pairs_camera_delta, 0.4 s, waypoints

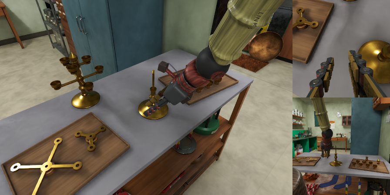R 16 40 637, -54 46 70, 41 -58 70, 30. Camera 1348, -2 -78 -63

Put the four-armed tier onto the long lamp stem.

position x=-124 y=+64 z=-63 rotation rx=-0.9 ry=-7.6 rz=-9.5
